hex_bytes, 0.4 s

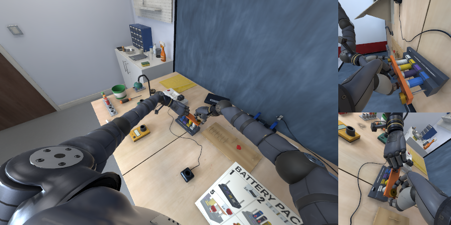R 193 571 484, 0 100 0, -52 0 85, 15, tips 13 25 124, 17 67 125, 7 44 68, -10 41 61, -22 40 55. L 121 574 563, 68 60 42, -53 1 85, 1, tips 15 -35 124, 16 -59 126, 7 -43 74, -9 -40 66, -22 -39 60. Base. Head 29 46. Camera 687, 0 71 70, 100 0 0

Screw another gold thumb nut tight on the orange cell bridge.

800800800800800800FFF8118428007F87BC8047FA80082C8007F98208047FA820800800800800800800F91800800800800800800800800800800800800800800800800800800800800
